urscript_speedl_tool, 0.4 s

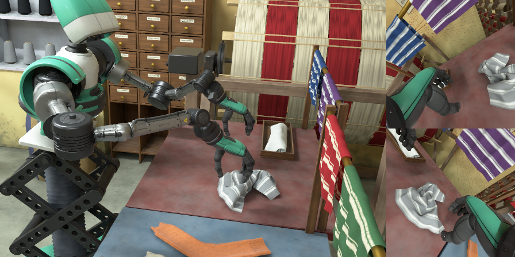R 136 597 1100, 8 100 2, 97 -8 22, 56, tips 15 11 124, 21 82 125, 4 82 125, -13 83 122, -27 85 109. L 178 580 1362, 12 99 1, -99 12 -3, 56, tips 15 -11 124, 21 -82 126, 4 -82 125, -13 -82 122, -28 -85 110. Base. Camera 1513, 1 39 92, 100 -3 0

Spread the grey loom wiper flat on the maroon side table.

speedl(in_tool([-0.030, 0.012, 0.059, 0.04, 0.00, -0.05]), a=5) # right
rq_move(107) # right
set_thumb([0.000, 0.000, 0.000]) # right
set_index([0.000, 0.000, 0.000]) # right
set_middle([0.000, 0.000, 0.000]) # right
set_ring([0.000, 0.000, 0.000]) # right
set_little([0.000, 0.000, 0.000]) # right
speedl(in_tool([0.119, 0.090, 0.042, -0.10, -0.02, -0.17]), a=5) # left
rq_move(106) # left
set_thumb([0.000, 0.000, 0.000]) # left
set_index([0.000, 0.000, 0.000]) # left
set_middle([0.000, 0.000, 0.000]) # left
set_ring([0.000, 0.000, 0.000]) # left
set_little([0.000, 0.000, 0.000]) # left
set_base([0.000, 0.000, 0.000])
